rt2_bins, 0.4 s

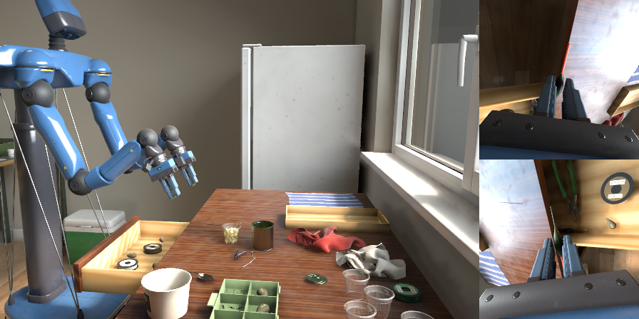R 594 -199 843, 42 2 -91, -91 -4 -42, 16. L 597 29 839, 45 -6 -89, 89 4 45, 15. Base. Camera 1080 -1546 1215, -17 97 -17, 98 17 0

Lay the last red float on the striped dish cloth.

0 128 128 128 128 128 128 217 128 128 128 128 128 128 220 173 187 128
